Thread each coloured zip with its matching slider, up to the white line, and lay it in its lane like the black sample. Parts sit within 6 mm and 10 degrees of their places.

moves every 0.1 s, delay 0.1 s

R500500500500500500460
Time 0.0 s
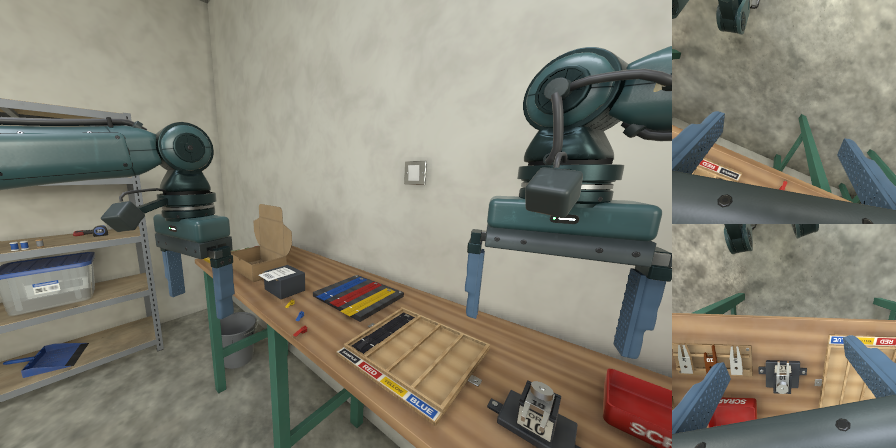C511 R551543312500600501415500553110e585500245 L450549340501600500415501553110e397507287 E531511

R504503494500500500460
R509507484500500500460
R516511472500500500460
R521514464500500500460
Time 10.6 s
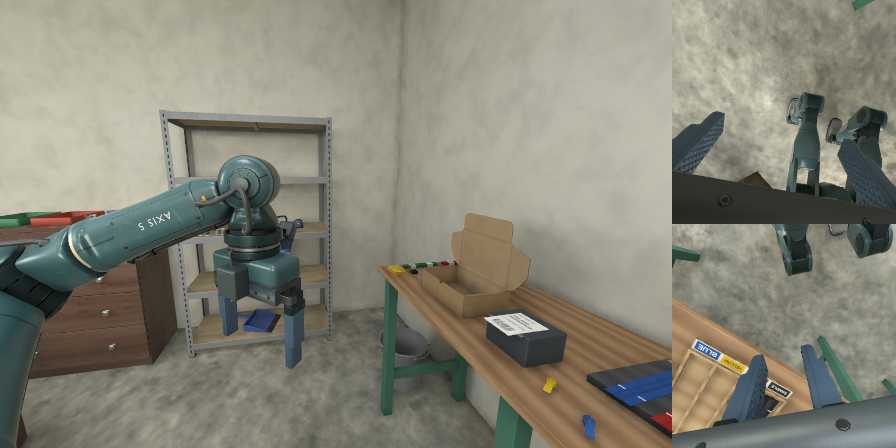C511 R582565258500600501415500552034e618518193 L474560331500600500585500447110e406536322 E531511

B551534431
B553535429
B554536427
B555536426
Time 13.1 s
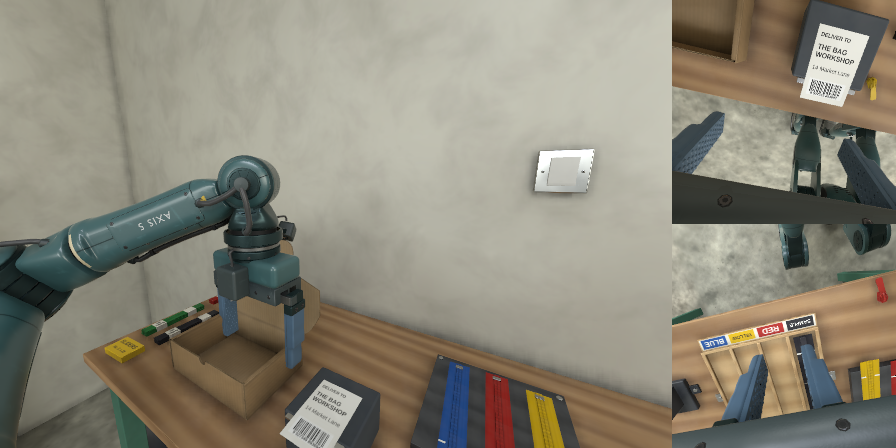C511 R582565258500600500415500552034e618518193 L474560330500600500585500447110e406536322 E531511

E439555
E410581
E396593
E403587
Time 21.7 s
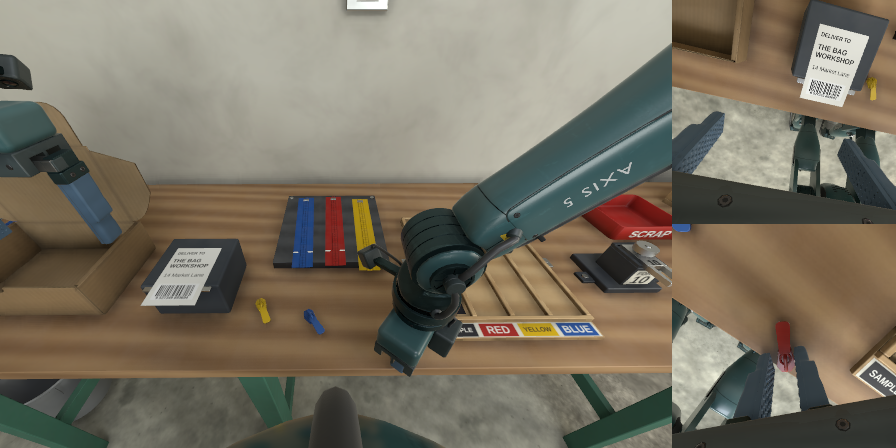C539 R523601292500600500563500578021e574490287 L424550302500600500600500500110e371525259 E500539

hold
R500500500500500500497
hold
R500498500 L501501502500500500497
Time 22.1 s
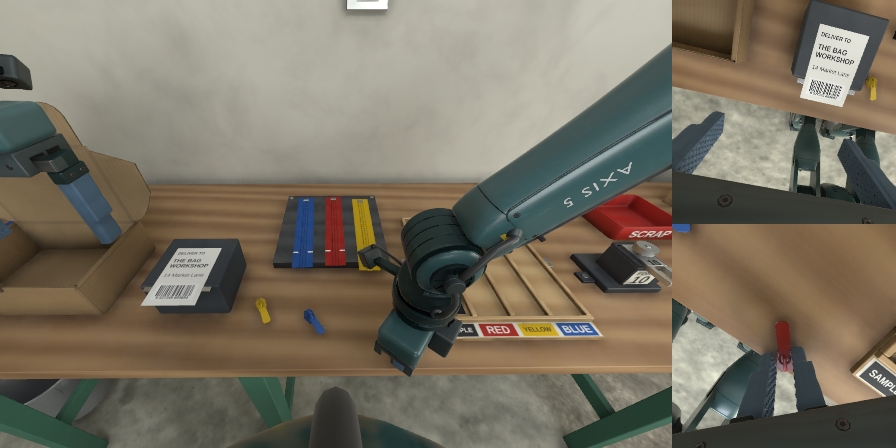C539 R523601292500600500562500578017e574490287 L424550302500600500600500500110e371525259 E500539

R500487500 L508503510
R500473500 L517507519
R499460501500498500500 L527511530500500500497
R498456502499495500500 L533513537
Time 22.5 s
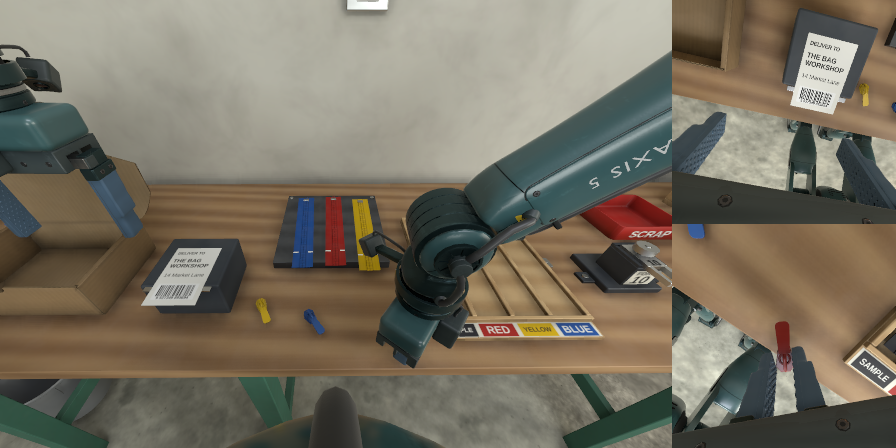C539 R523594292500600500562500578017e577489284 L429552307500600500600500500104e373524263 E500539

R495463506499486500500 L536514541500499500497
R492476512499476500500 L537515541
R488490518499465500500e499512513 L537516542501499500497e533492537
R486499522499458500500 L537515542e535494535
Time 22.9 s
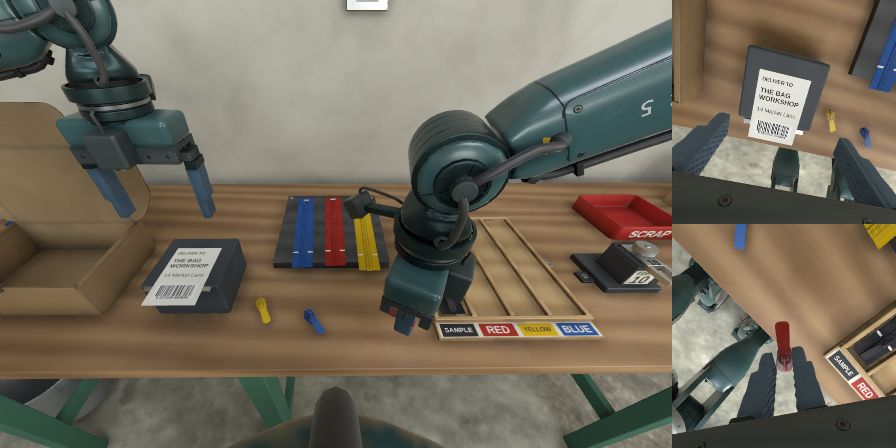C539 R521580296500600500541500591017e585489280 L444557324500600499600500501098e384520279 E500539

R484503523500454500500 L537514543501500500497e538496534
R484504523500454500500 L537515542
R484505523500454500500 L537515542501499500497
R484505524500454500500e490520521 L537515540
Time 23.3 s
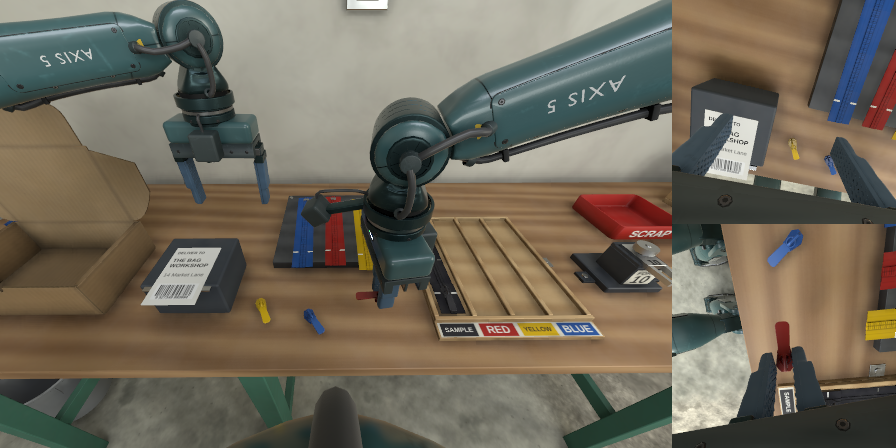C539 R514581306500600500478500597017e582496289 L459563342500600499600500501092e400518294 E500539

R484504524500453500500e489519518 L539516536501499499497
R485504523499453500500e489519517 L541518531
R485504523499454501500e489519516 L543519524501500500497
R484504523500454501500 L545520517
